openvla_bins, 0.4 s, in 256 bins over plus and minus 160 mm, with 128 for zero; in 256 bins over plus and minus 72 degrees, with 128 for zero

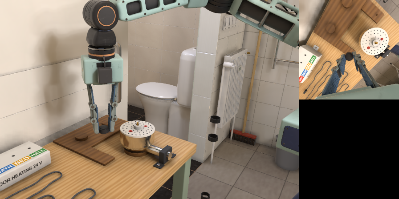R -122 64 774, -3 93 36, 95 -9 30, 27. Camera 454, 4 -93 -36

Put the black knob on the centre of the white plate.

164 108 141 131 55 99 1
